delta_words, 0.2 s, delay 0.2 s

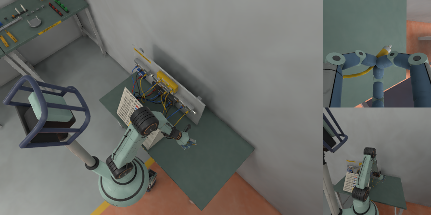R 178 1331 350, 64 76 -14, 17 -32 -93, 1, tips 0 -9 132, 6 3 129, -7 7 133. Base. Camera 2278, -2 90 43, 100 2 0

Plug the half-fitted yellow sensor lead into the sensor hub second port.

R left 31 up 65 away 64 tipaway 1 ccw 12 tipright 4 close 1t500508495i496498497m510491491 B500500500
